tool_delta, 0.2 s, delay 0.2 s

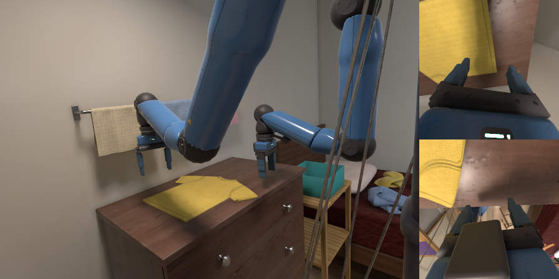R 197 308 888, 0 100 0, 59 0 80, 81. L -210 225 786, 0 100 0, -91 0 -42, 82. Base. Camera 558, -2 18 98, 100 10 0

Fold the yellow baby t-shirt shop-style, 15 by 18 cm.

R504477498500500483491 L521494513500500532493 B500500500
